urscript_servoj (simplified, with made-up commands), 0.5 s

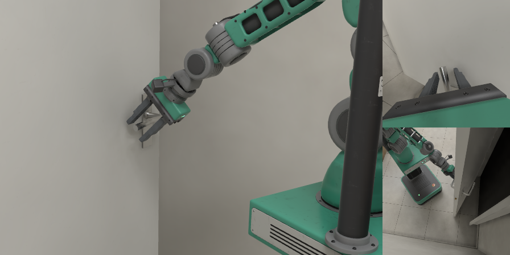R joints -24 -8 27 111 -1 5 89, 567 229 1007, 64 30 -71, 64 29 71, 45. Torso joints 524. Camera -626 880 1383, 80 -54 -26, -56 -83 2
servoj([-0.4124, -0.1382, 0.4781, 1.9341, -0.0197, 0.0816, 1.5619])
rq_move(151)
set_torso([0.524])

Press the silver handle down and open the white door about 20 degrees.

servoj([-0.4047, -0.3887, 0.4089, 2.1087, -0.0257, 0.2269, 1.5605])
rq_move(70)
